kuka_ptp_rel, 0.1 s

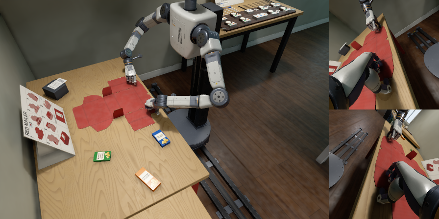R joints 23 57 -55 107 88 -44 -55, 399 -171 -1, 2 12 -99, 18 98 12, 27, tips 16 18 106, 16 76 107, 6 44 75, -10 40 66, -22 39 60. L joints 22 55 -53 106 87 -45 -55, 400 167 -1, 2 -12 -99, -17 98 -12, 27, tips 16 -18 106, 16 -76 107, 6 -44 74, -10 -40 66, -22 -39 60. Torso joints 750. Base. Camera 803 1122 1041, -32 -63 -71, -88 47 -1

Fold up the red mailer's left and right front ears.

R: PTP_REL {A1 0.04, A2 0.08, A3 0.04, A4 0.16, A5 -0.02, A6 -0.05, A7 0.15}
R: GRIP(27.2)
L: PTP_REL {A1 0.15, A2 -0.07, A3 0.00, A4 0.06, A5 -0.09, A6 -0.12, A7 0.22}
L: GRIP(27.9)
